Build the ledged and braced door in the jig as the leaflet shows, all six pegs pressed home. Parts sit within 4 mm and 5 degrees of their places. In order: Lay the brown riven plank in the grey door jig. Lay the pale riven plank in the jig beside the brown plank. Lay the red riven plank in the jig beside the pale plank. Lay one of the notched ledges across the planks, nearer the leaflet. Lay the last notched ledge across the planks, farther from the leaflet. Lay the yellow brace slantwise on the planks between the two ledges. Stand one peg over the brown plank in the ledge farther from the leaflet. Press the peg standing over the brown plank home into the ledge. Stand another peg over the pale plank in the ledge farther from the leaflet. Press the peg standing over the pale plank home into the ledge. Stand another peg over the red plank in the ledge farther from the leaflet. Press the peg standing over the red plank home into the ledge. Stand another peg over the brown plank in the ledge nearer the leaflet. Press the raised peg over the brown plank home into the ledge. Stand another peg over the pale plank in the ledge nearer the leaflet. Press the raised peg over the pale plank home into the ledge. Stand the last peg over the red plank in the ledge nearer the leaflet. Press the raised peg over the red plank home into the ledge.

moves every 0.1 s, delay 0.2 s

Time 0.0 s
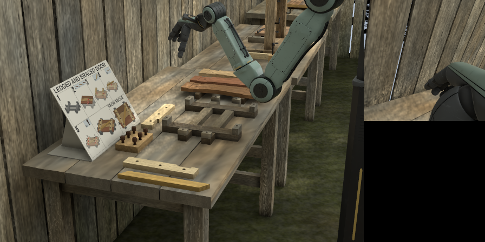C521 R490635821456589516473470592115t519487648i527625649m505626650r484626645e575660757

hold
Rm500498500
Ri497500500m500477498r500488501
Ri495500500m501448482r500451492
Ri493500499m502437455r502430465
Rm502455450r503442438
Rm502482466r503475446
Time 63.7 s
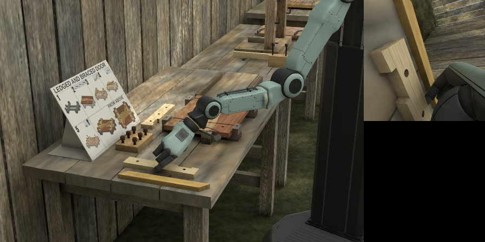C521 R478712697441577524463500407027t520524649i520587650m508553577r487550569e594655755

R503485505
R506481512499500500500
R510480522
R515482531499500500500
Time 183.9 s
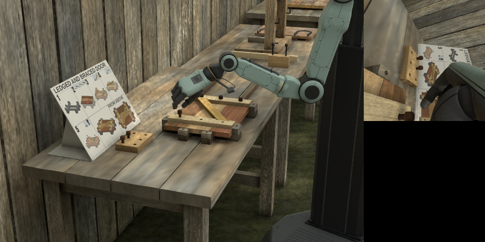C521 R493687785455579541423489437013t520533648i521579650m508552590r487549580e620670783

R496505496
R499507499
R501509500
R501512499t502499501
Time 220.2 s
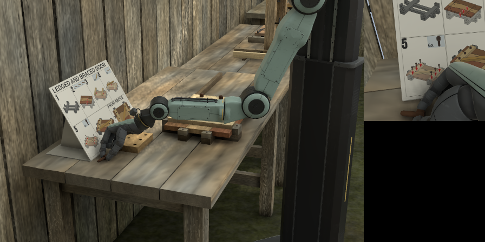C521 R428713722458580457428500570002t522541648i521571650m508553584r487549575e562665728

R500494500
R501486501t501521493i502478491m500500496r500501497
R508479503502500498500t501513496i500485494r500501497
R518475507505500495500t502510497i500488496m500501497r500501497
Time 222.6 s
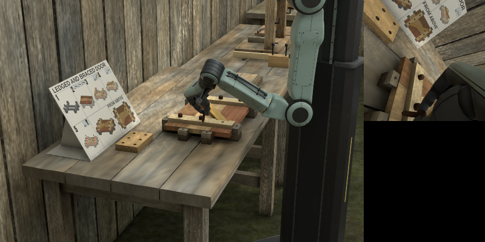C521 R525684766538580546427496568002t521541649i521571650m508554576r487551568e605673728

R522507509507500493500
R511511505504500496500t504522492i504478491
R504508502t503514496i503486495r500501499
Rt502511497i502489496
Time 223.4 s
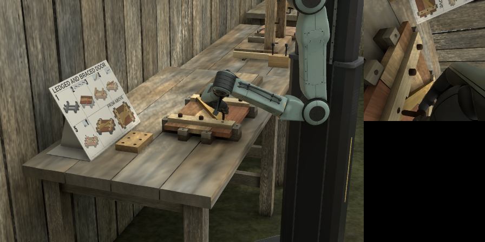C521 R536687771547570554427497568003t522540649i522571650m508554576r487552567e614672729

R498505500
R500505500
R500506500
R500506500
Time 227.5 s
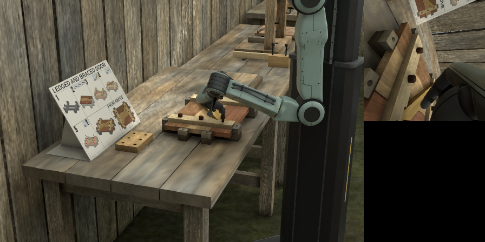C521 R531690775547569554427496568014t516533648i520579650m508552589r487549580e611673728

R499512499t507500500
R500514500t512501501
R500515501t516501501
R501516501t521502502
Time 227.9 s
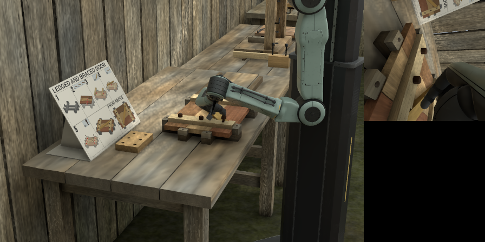C521 R530693774547569555427497568015t507532647i520579650m508552589r487549580e610672728

R502515502t524502502
R502513503t528503503
Rt531503503
Rt534504502
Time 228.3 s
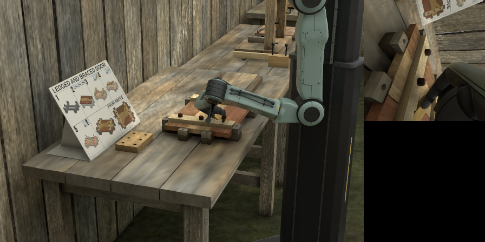C521 R530694774548568555427497568015t501532646i520579650m508552589r487549580e609673728

Rt536505502
R502510503t538506501
R500509503t538507501
R500506501t532507498
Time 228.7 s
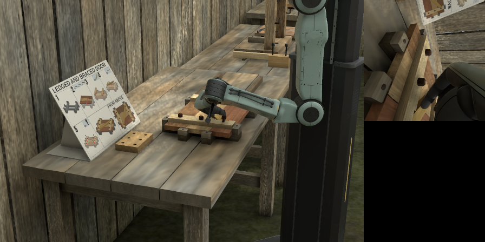C521 R530695774549568554427498568015t511532648i520579650m508552589r487549580e609673728

R500506499t532507498
R501507499t531508498
R502508499
R501511500t529507497
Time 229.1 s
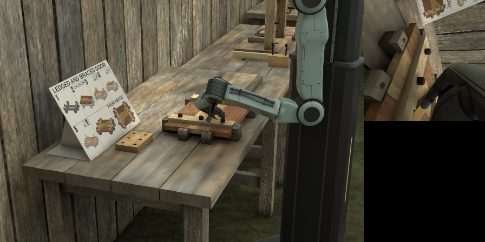C521 R530694774548569555427498568014t515533648i520579650m508552589r487549580e610673728

R499513502
hold
hold
R499505502t529506498
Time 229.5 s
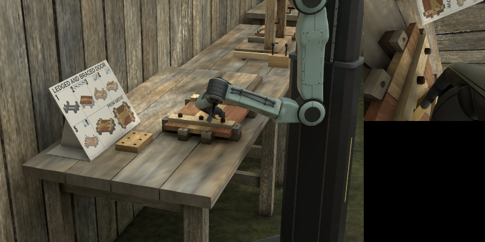C521 R531694774548569554427498568013t515533648i520579650m508552589r487549580e610673728

R500496502
R501482504t528507498
R503472507t521505498i500502500
R509468519t503496500i500506500
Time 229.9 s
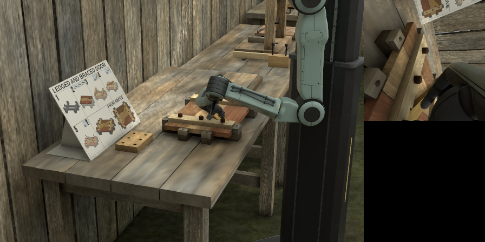C521 R531690775548569554426498568011t536536647i520579650m508552589r487549580e610673728

R517469531t482487503i499509500
R521474537500500500500t478484502i499510500
R522479539500500499500t483485501i499511500
R522483539t492487500i500511500
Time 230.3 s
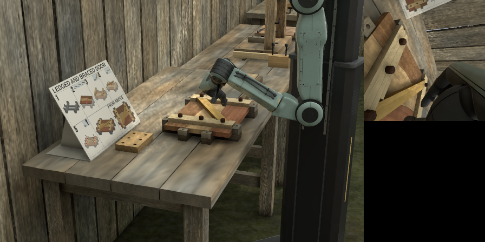C521 R537677787547570554426497568025t527527649i520588650m508553589r487549580e610673727

R521485539t497489500i500509500
R522486540500500499500
R522487540
R521487540
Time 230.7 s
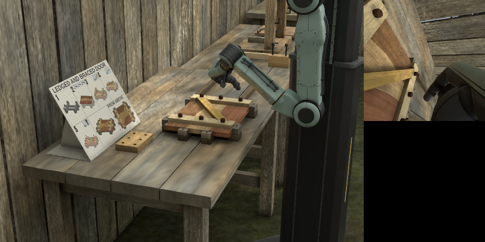C521 R547670805548570553427499568045t519512649i519600650m508553589r487549580e608673725

R522487540501500499500
R521487538
R519489535500499499500
R515491528
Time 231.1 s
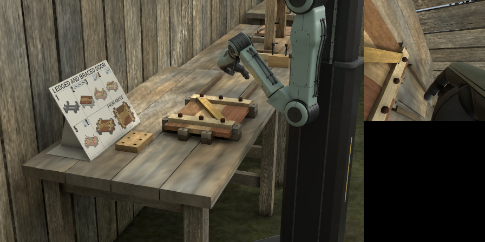C521 R557663825549570553427500568046t519511649i519600650m508553589r487549580e602673728

R510494520
R506497511
hold
hold
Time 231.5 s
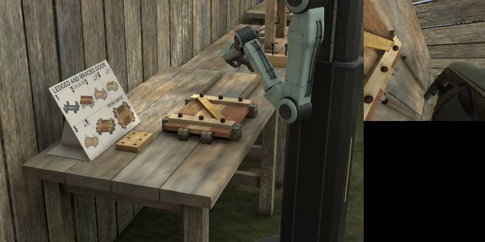C521 R561661832548570553426500568046t519511649i519600650m508553589r487549580e598673732

hold
hold
hold
hold
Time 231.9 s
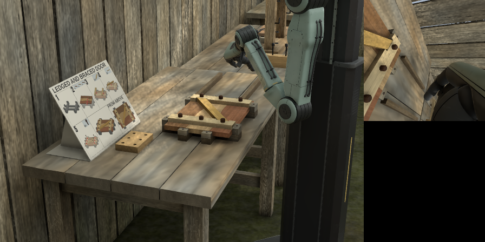C521 R561661832549569553426500568046t519511649i519600650m508553589r487549580e598673732

R500500500
hold
hold
hold
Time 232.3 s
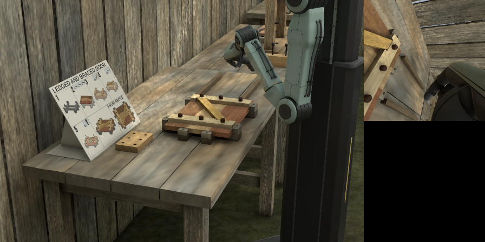C521 R561661832549569553426500568046t519511649i519600650m508553589r487549580e598673732

hold
hold
hold
hold
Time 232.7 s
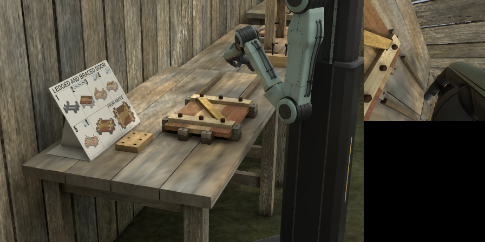C521 R561661832549569553426500568046t519511649i519600650m508553589r487549580e598673732

done
